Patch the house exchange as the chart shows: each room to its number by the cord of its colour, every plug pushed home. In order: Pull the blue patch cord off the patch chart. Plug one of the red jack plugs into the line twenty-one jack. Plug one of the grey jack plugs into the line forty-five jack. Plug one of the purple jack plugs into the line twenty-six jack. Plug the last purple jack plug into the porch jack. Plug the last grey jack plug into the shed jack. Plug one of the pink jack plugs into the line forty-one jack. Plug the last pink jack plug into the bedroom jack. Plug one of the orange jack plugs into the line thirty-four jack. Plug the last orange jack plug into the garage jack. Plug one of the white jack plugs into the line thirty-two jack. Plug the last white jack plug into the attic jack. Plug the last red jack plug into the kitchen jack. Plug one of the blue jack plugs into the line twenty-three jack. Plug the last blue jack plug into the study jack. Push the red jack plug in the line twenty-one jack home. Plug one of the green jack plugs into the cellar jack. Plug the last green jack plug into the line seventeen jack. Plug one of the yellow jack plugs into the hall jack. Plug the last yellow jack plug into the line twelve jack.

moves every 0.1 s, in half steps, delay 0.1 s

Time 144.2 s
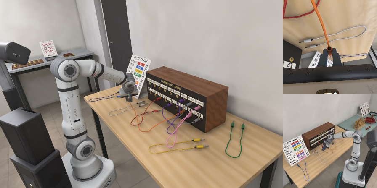C525 R467648537490582557401499484013e412559446

R560478457500538500500
R559478455500536500500
R561478455498538500500
R561478455498538499500
R562478457500538498500
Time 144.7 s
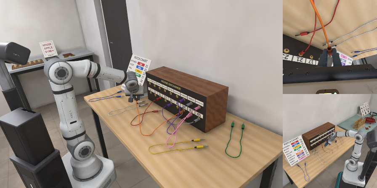C525 R483643526510582556402499518013e407559442

R561476455500538500500
R559476455500538500500
R561478455498538500500
R561478455498538499500
R561478455498538500500
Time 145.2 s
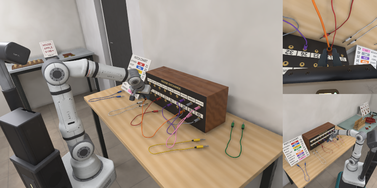C525 R499636514528582550413499550013e405559441

R559478455500538500500
R561478455500538500500
R561480455498538499500
R564482458498538499500
R565488464500536500500
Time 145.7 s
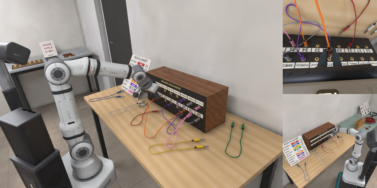C525 R515631503543582538435500576013e408559442

R566510482500528500500
R564530503500518498500
R551538515
R534530514
R514516509500500500500
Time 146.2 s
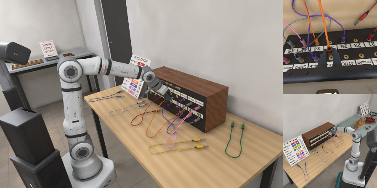C525 R529637503548582531446500584013e420560448

hold
hold
hold
R503496503501502498500
R506494507501502496500
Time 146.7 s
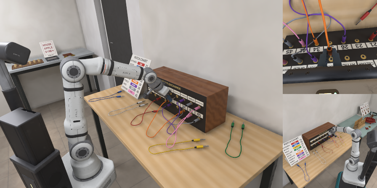C525 R530637504549582531446500584013e421560448

R506494507
R507498504
R512498505
R517500510
R522500513
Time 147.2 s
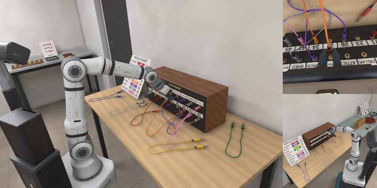C525 R532636505550581531447500585013e422560449

R524500515
R524498515
R526498516
R529498518
R528496516
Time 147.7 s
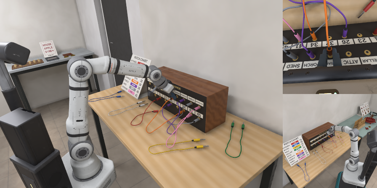C525 R536637508548582530447500585013e427561452

R526496514
R516496508
R504496501503502495500
R498496499
R497496497
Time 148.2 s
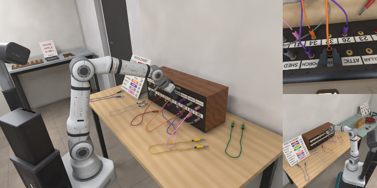C525 R539637510549581531447500585013e429562452

hold
hold
R497496497502500500511
hold
hold
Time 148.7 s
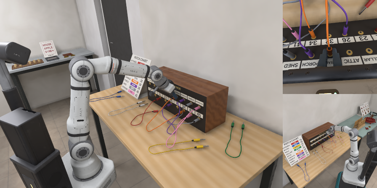C525 R538637509550581532447500585022e428562452

hold
R493494497
R481478490
R464460480
R452448470
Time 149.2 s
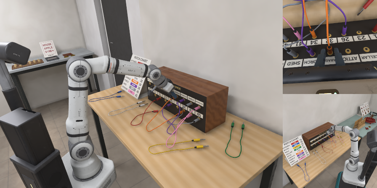C525 R535632507550581532447500585024e424560450

R438454480
R425472505500502500500
R423498539498506500500
R432522568498506500500
R442538584499506502500
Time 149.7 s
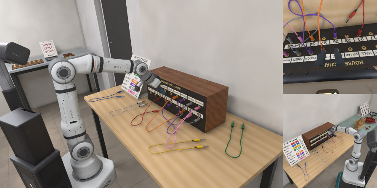C525 R517628512551580530449500586024e411559444

R445542587500506502500
R443540588500506500500
R443538588500506500500
R443540590500506502500
R445540589500506502500
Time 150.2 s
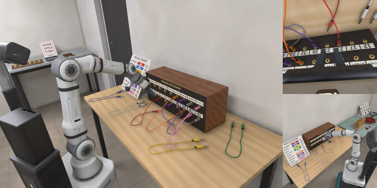C525 R501638535552581527454500589024e415559451

R443540588500506502500
R443538590500506500500
R443538590500506500500
R443540590
R448544584502504501500
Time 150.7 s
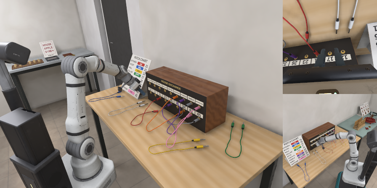C525 R486649558553581523459501591024e419562466

R455548579502506501500
R469548561
R488544536
R501532512
hold
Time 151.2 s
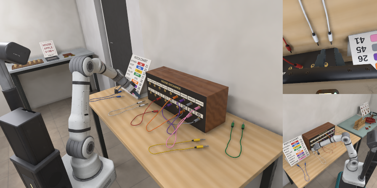C525 R479660571553582523461500592024e421567480

R500504500500500500500
R500498500
hold
R500506500
R500520502500498500500
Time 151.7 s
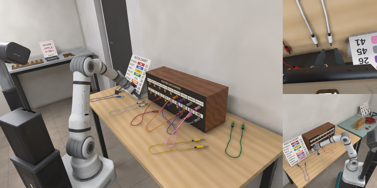C525 R479661571553582523461500592024e421567480

R501534504498496500500
R501544504498494500500
R499544504
R499536502
R500524502500498500500
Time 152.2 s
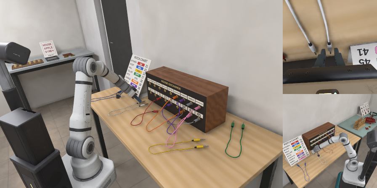C525 R479671572552582523459500591024e423570485

R500510500
R500504500
hold
hold
R500500500500500500476
hold
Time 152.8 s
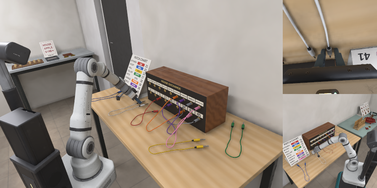C525 R479673572552582524458500591024e423570486

hold
hold
hold
hold
R500478498
R501454496502500501500
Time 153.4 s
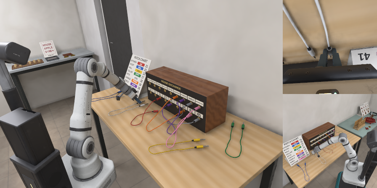C525 R479673572552582524458501591012e423570485

R507430486
R518420473500498500500
R532426453
R546438434500496500500
R554450423500496500500
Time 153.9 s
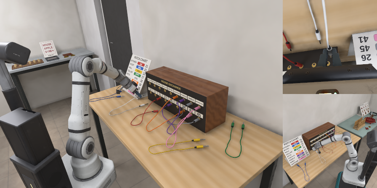C525 R484655565552582525457500590012e421564471

R556454417500494500500
R558458416
R558458416500496500500
R558458416498494500500
R556458417498494500500
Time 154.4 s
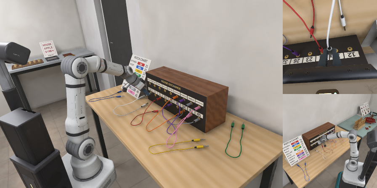C525 R500643544550582528452499588012e418560456

R556458417500496500500
R558458416500496500500
R558458416500494500500
R559460418500494500500
R557470419500494498500
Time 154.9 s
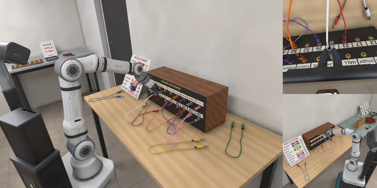C525 R515633522548582531448499585012e416559448

R554488425
R538528452498498500500
R520564481
R508586498
R504586499500500498500
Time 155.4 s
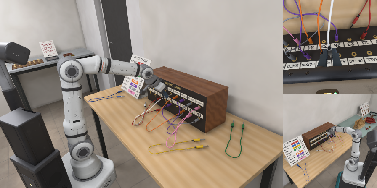C525 R526638509548582531446500584012e420560449

R508578492
R515568484
R519546477
R521526475
R512508481
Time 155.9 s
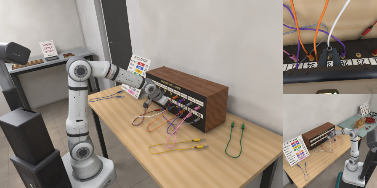C525 R529655506548582531446500584012e428561452

R504502493
R500500500
hold
hold
R505498503502502500500
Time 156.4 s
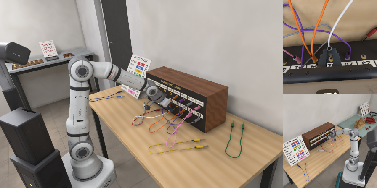C525 R530656504548582531446500584012e428561452

R510498506
R514498509500502500500
R517498512
R522498513
R524500513
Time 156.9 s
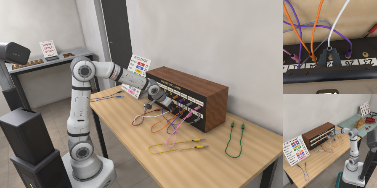C525 R534656507549582530447500585013e431562453

R524500515
R528500516
R526498516
R531498517
hold
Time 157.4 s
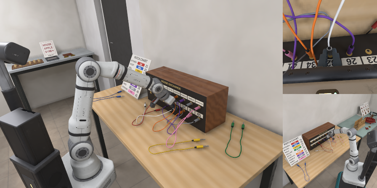C525 R538656509548582531447499585013e436564455

hold
R507498504
R502498500
R500498500
hold
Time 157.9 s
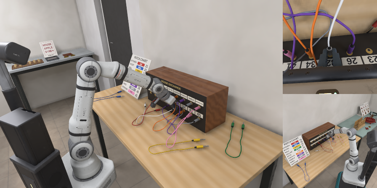C525 R538656509548582531447499585013e436564455

R500498500
hold
R500498500500500500511
hold
hold
hold
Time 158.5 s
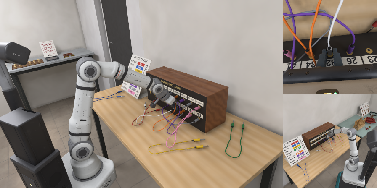C525 R538656509549582531447499585024e435564455

R500498498
R490486492498500500500
R478470485
R469450481
R464434478
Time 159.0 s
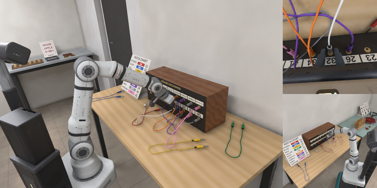C525 R535651507549582531447500585024e429562452

R462416480
R461406485500498500500
R451412501500490500500
R442432524500482500500
R437474554500472500500
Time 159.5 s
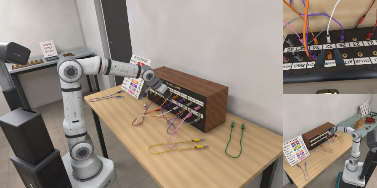C525 R525630505548582533443500582024e414559445

R440516574500466502500
R444538583500464502500
R444542583500464500500
R444546583500464500500
R444546585500462502500
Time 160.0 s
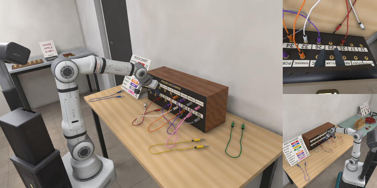C525 R509635524536582545422501562024e414559447

R444546585500462502500
R444546583502464500500
R444546583502464500500
R448548582500464502500
R459560571500470502500
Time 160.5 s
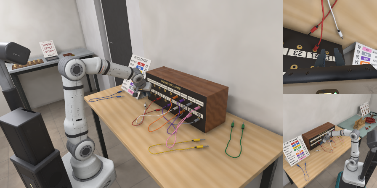C525 R494647545520582554406500534024e421561456

R470568556502480500500
R484562535502488500500
R494546518
R501526506
hold
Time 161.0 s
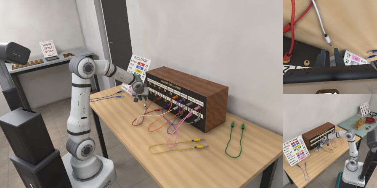C525 R488660555512582556402500521024e427563463

hold
hold
R502510501500506500500
R505522503500512500500
R508536506500518500500
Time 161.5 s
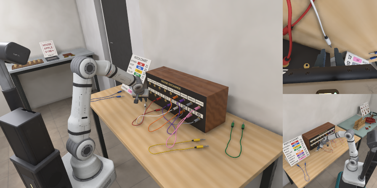C525 R489664556514582555403500525024e428564465

R510542508500520500500
R506542507500514500500
R503534503500508500500
R500520500
R500510500
